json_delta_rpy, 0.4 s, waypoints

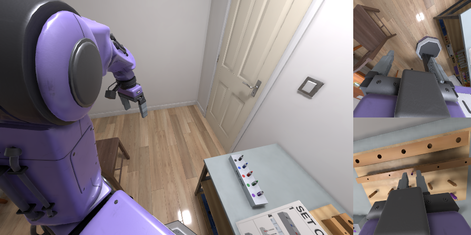R 382 -679 128, 21 -22 -95, -73 -68 0, 23. L 381 411 422, 0 0 -100, 0 -100 0, 94. Base. Camera 121 42 758, 63 37 -68, 51 -86 0

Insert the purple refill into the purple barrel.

{"right": {"position": {"x": 0.1, "y": 0.0, "z": -17.6}}, "left": {"position": {"x": 0.2, "y": -0.1, "z": 0.0}}, "base": {"forward": 0.3, "left": 0.0, "turn_left": 0.0}}
